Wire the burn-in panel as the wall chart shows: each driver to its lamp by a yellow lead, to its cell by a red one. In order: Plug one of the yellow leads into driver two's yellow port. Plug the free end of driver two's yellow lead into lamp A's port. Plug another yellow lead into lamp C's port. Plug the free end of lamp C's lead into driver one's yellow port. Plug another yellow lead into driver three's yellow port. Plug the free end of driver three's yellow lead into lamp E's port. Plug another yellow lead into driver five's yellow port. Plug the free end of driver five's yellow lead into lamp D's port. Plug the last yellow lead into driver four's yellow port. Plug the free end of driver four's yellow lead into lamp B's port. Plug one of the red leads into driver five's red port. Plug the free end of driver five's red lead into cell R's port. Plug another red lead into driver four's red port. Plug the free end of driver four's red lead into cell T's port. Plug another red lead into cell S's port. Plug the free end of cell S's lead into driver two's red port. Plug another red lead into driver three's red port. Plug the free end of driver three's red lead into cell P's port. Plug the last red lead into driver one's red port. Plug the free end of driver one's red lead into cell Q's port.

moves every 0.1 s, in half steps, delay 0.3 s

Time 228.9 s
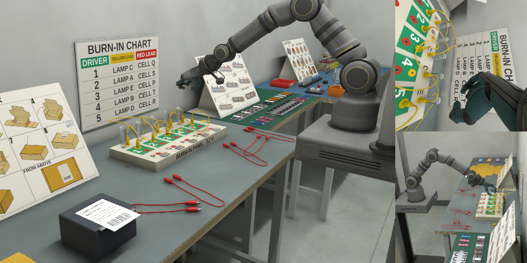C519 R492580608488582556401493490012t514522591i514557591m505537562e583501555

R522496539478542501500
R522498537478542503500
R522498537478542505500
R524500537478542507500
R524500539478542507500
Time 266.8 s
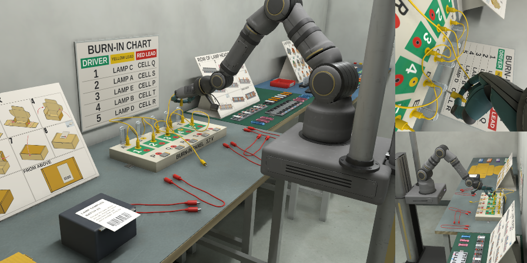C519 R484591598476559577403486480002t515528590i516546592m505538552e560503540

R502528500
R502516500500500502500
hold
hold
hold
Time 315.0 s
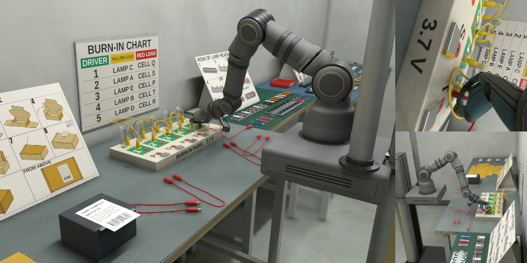C519 R505613609504559581400499505000t513533590i515552592m505538552e542517532

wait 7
Rt504519487
Rt503516489i504483489m500499501
Rt502505496i502491495m500499504
Rt500494501i500501499m500498507
Rt500490500i499504499m500500506
Rt499489501i499505500m500500505
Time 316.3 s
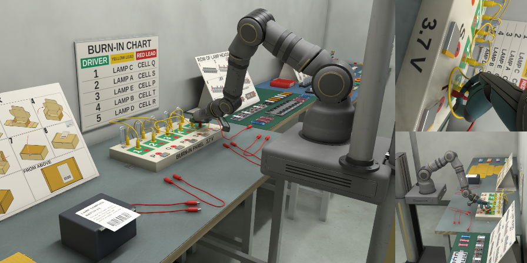C519 R505613609504559581400499505000t514533590i515552592m505538553e542516532

Rt500493500i500505500m500500502
Rt500497500i500502500m500500502
Rm500500502
R500498496i500499500
R499492488
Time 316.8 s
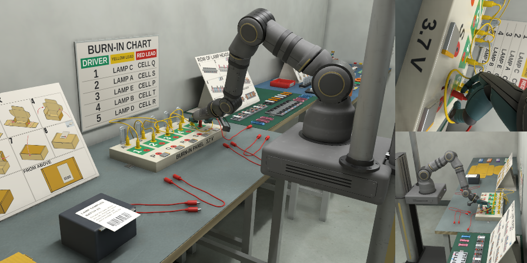C519 R505612609504559581400500505013t514522591i514557591m505537560e542516532

R499482472
R498472458
R498454450
R498436450
R498416462496500500500t500501500
R499402478492500500500
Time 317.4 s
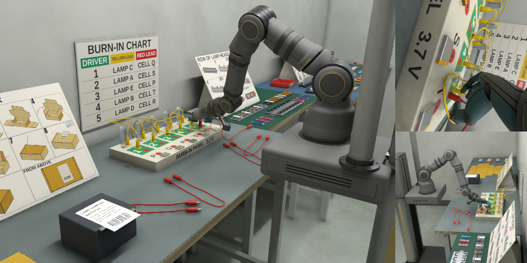C519 R505610605504559581400499505012t514522590i515557591m505537562e542513529

R500402492482500501500
R500412498470500501500
R500436502460500502500
R502460506456500500500
R502482506458500500500
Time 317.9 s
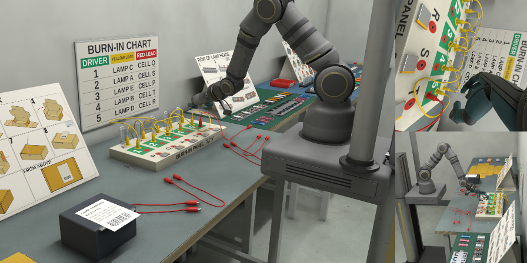C519 R504593597503562578400499505012t514523591i515557591m505537562e553499521

R502492508464500500500
R502498506468500502500
R500500506468500502500
R500496508466502502500
R498488510466502504500
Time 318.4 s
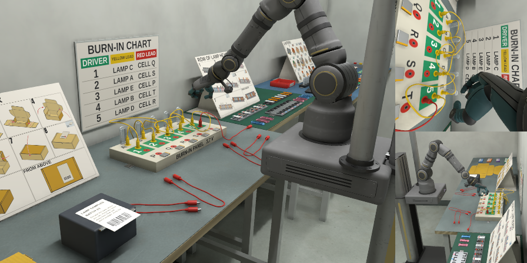C519 R504585597503582557400500505012t514523591i515557591m505537562e569492530

R498488508472500505500
R498492504480498505500
hold
hold
hold
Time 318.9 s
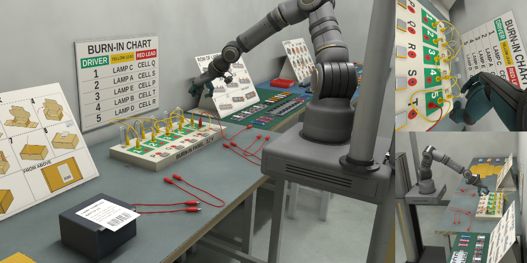C519 R504585597503593537400501506012t514523591i515557591m505537562e588500549

hold
B507498500
B517494500
B524492500
B519494500
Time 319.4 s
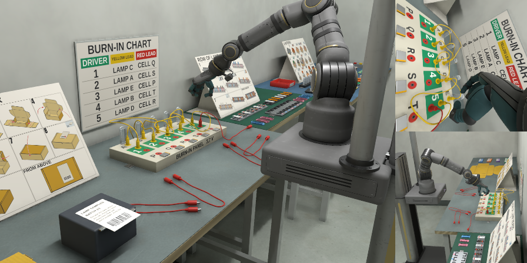C519 R504584597502595533400500505012t514523591i515557591m505537562e591502551

hold
hold
hold
hold
hold
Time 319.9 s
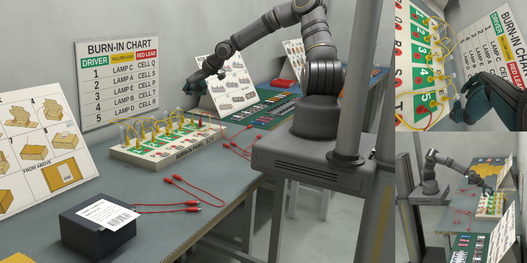C519 R498585604502595532400500505012t514523591i515557591m505537562e585502558

hold
hold
R500500500498504504500
R500500502494508508500
R502498504489514515500
R504498508483520521500
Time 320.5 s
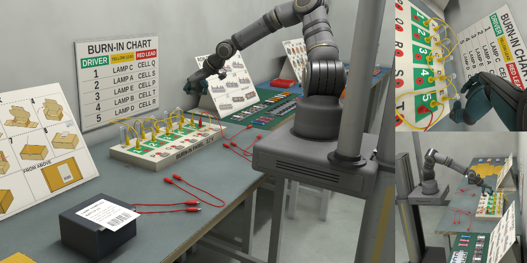C519 R499584604501595533400500505012t514523591i515557591m505537562e586502557

R507498512479524527500
R511500515477528529500
R513500519477530531500
R515500523479530529500
R515500527479532529500
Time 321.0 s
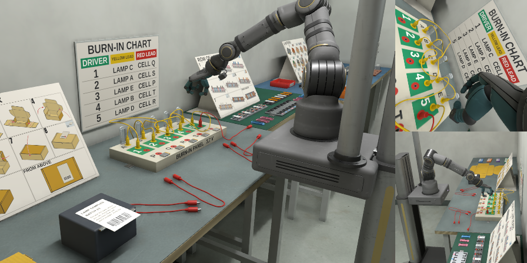C519 R500584604494597524402490516012t514523591i515557591m505537562e588503558

R517500529479532529500
R517502529481534529500
R516500531481534529500
R514500531483534527500
R514500533483536527500
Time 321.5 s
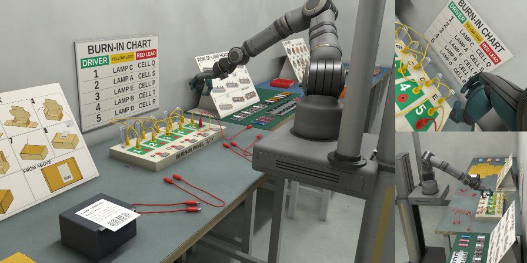C519 R502584609477596512413474541012t514523591i515557591m505537562e594505560

R514502531483536527500
R514502531485536527500
R512502531485536525500
R512502531485538525500
R512500531485540523500
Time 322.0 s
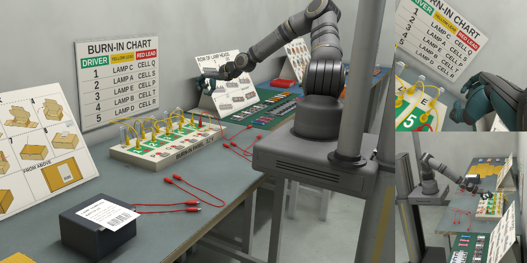C519 R505584615459591508433464565012t514523591i515557591m505537562e596507561

R514500531487540523500
R513500529489540523500
R513502527489540523500
R515502525489542521500
R515502523489542519500
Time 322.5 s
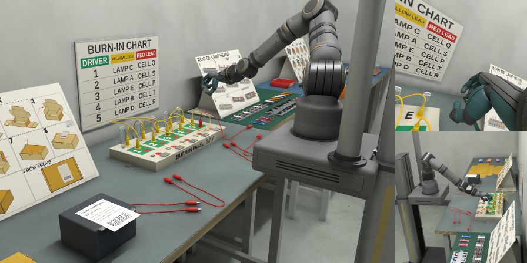C519 R507584622446583512462463585012t514523591i515557591m505537562e594506561

R517502521489542519500
R517502519491542518500
R519502517491544518500
R521500515491544518500
R521500511491544516500
